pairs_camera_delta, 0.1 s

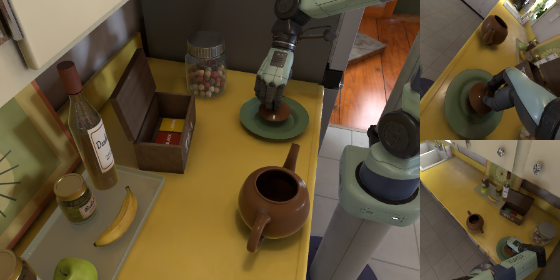R 176 -99 900, 1 72 69, -41 63 -66, 11, tips 15 33 125, 22 59 126, 4 58 125, -12 51 122, -28 54 110. Camera 1527, -1 -72 -69

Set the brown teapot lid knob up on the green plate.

position x=+0 y=+14 z=+12 rotation rx=+0.0 ry=-0.1 rz=+0.1 grip=-11 thumb thumb_x=+3 thumb_y=+17 thumb_z=-5 index index_x=-1 index_y=-12 index_z=-4 middle middle_x=+0 middle_y=-5 middle_z=-2 ring ring_x=+0 ring_y=+0 ring_z=+0 little little_x=+0 little_y=+0 little_z=+0
